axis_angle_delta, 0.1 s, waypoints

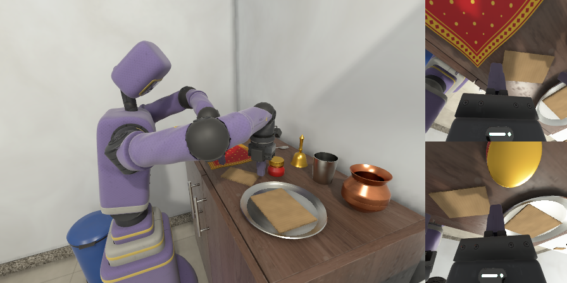R 429 -214 38, 0 0 -100, 61 -79 0, 0. L 345 -102 40, 26 21 -94, 62 -79 0, 0. Camera 151 -659 350, 26 89 -37, 95 -31 -7

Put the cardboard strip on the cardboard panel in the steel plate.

right position: 0.1 0.0 -2.3; rotation: 0.08 -0.90 -0.42 0.2; gripper: 0.0
left position: 0.1 0.0 -2.3; gripper: 0.0
